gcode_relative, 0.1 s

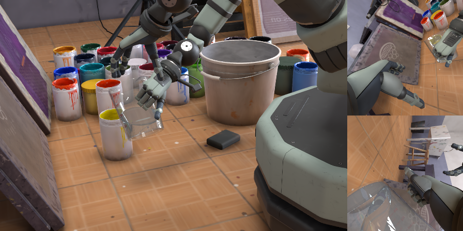R 567 69 211, 59 32 -74, -26 95 20, 0, tips 57 80 66, 19 39 55, 5 38 51, -10 36 46. L 479 195 365, 0 0 -100, -100 0 0, 81, tips 13 10 103, 18 -89 104, 3 -89 105, -11 -90 102. Camera -35 1045 710, 42 -81 -41, -90 -44 -4

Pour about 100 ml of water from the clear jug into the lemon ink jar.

T1 G91 G1 X2.0 Y-0.2 Z-1.0 A0.5 B1.2 C0.3 S0.0
